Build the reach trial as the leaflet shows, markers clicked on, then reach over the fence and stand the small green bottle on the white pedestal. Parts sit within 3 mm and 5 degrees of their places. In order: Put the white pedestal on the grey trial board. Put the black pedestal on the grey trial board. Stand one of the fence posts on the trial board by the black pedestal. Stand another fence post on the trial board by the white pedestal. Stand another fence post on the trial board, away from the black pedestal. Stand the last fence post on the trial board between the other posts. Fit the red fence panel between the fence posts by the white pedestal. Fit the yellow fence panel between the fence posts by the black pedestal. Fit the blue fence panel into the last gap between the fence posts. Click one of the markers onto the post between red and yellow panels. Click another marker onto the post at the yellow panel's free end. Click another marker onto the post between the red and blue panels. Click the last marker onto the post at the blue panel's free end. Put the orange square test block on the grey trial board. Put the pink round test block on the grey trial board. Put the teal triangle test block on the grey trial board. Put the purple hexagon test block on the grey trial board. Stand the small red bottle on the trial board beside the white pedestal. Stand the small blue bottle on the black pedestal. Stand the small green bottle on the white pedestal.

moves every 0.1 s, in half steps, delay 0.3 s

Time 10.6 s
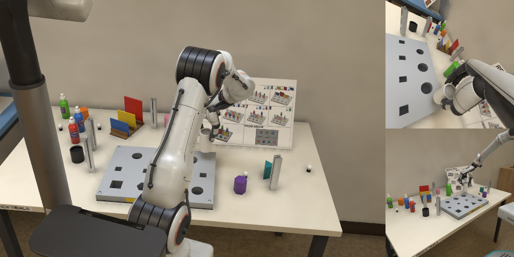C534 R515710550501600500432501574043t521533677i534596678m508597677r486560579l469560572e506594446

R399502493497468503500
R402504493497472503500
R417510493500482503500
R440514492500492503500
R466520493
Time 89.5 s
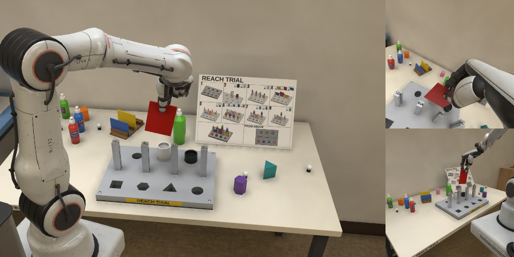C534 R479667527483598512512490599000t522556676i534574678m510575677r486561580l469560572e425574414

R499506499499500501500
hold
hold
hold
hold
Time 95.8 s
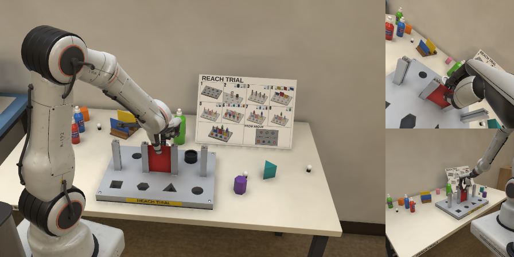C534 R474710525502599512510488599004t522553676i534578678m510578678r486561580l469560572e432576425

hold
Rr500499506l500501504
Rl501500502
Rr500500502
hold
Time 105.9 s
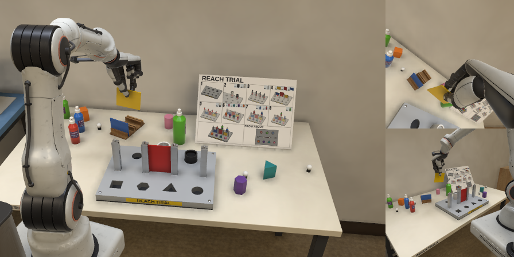C534 R441674569519598505518491598000t520552676i533571678m504571677r486561579l469560572e422578434

B499494500
B497484500
B494471500
Rm503483490 B491459500
B490450500
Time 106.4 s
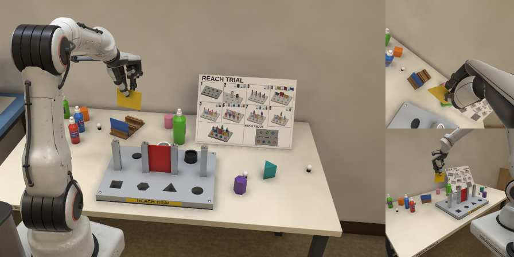C534 R442674569519598504518492598000t519552676i532571678m504571677r486561579l469560572e422578434

R501498496501500501500m501485492 B489444500
Rm498489495 B488439500
Rm499488494 B487438500
Rm501484491 B487439500
Rm500485491 B488443500
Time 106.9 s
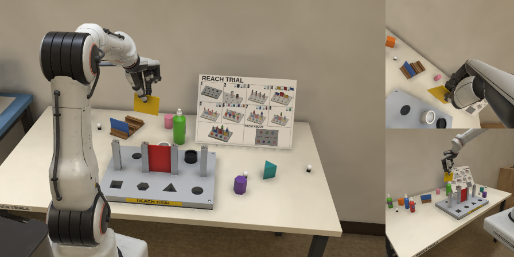C534 R462674557519598505518492598000t518553676i532571678m508572677r486561579l469560572e442578423

Rt503534486m501484491 B490449500
B492458500
Rm499486492 B494469500
Rm498488494 B496480500
hold
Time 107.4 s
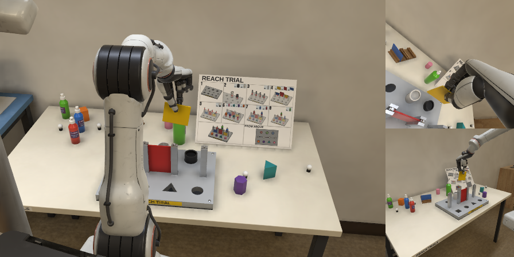C534 R491674541518598505518492598000t518553676i532571678m508573678r486561579l469560572e470578407

Rt503534486m498486492
hold
hold
Rt504534486m500484491
hold
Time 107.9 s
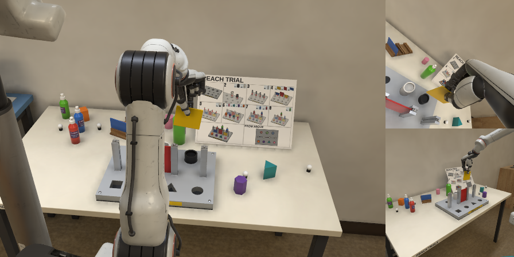C534 R499674536518598505518492598000t518553676i532570677m509573678r486561579l469560572e479578402

Rt505534486m498485492
Rm496488494
Ri497484493m496487493
Rt506534486m498484492
R501498493
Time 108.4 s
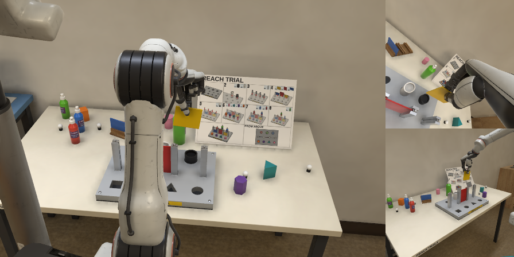C534 R498674536519598505518492598000t518553676i532570677m511573678r486561579l469560572e479578402

R507500474501496501500
R516504455502492504500
R521508441502488507500t507534486m498483491
R521512441502486507500
R513518458
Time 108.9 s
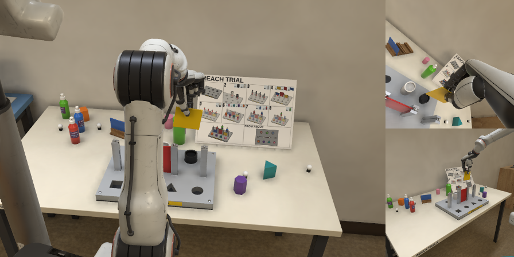C534 R499675535518598505517492598000t517553676i535569677m510574678r486561579l469560572e479577400

R507522477499496501500t508534486i493485493m496484492
R502520491
R501512499499500501500
R500506497t510534486i498485493m499483490
R500502497
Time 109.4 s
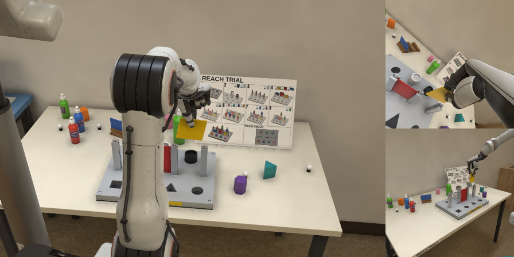C534 R502679523514599508509491599000t517553676i533569677m511574678r486561579l469560572e480575391

Rm497484491
Rm495486492
hold
Rt509534486m495484492
Rm497483491
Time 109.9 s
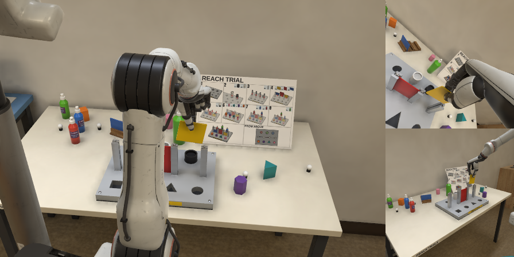C534 R502681523513599507509491599000t519553676i531570677m513573678r486561579l469560572e480575392

hold
R501498499500502500500i497483493m501482490
R503502500501512501500
R501506501503522505500
R500510500504516504500
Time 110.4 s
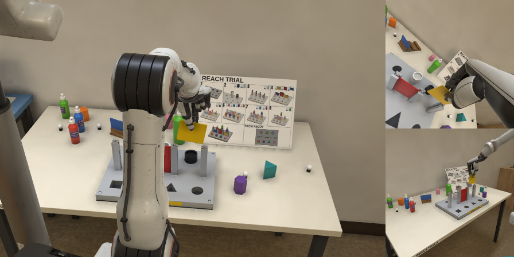C534 R502681523513599507509491599000t519553676i532571678m506572678r486561579l469560572e480575392

R500510500501506501500
R501510499
R501508499
R500508497
R501508499501500499500
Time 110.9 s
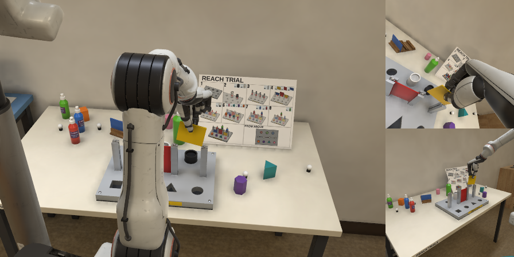C534 R502683523512599508520490597000t519553676i532571678m507572678r486561579l469560572e479576393

R501510499500500497500
R500512497500500494500
R498510496498500493500
R494508497500500492500
R493508499500500492500
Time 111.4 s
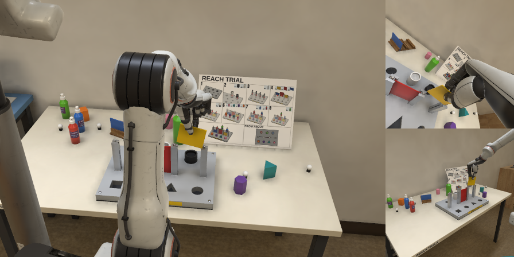C534 R502686524512599507520490597000t519553676i532571678m507572678r486561579l469560572e480576395

R491508498501500490500
R491508498499500489500
R501498499499500501500
R507496498500500506500
hold
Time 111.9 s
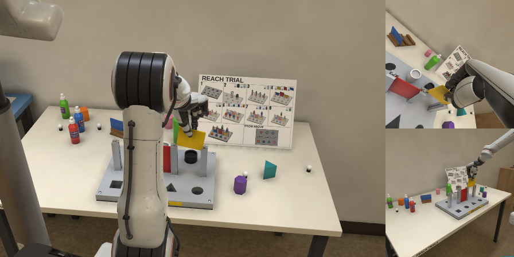C534 R502689524520598507520489597000t519553676i532571678m507572678r486561579l469560572e479576396

hold
hold
hold
R500490500
R500480500
